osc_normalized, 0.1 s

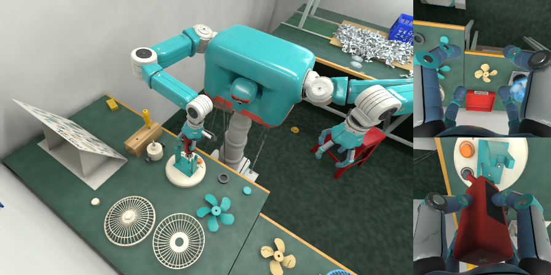R 400 -63 200, 1 -16 -99, 75 -65 12, 35, tips 0 -24 121, 25 0 122, 0 25 122, -24 0 121. L 262 397 367, -1 0 -100, -79 61 0, 72, tips 0 42 123, 43 0 123, 0 -43 123, -43 0 123. Base. Camera 833 255 901, -55 -31 -78, -57 82 8

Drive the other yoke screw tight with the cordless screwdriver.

[0.004, 0.000, 0.070, 0.000, 0.002, -0.016, 0.67, 0.000, 0.000, 0.000, 0.000, 0.000, 0.000, 0.000, 0.000, 0.000, 0.000, 0.000, 0.000, 0.000, 0.000, 0.000, 0.000, 0.000, 0.000, -0.13, 0.000, 0.000, 0.000, 0.000, 0.000, 0.000, 0.000, 0.000, 0.000, 0.000, 0.000, 0.000, 0.000, 0.000, 0.000]
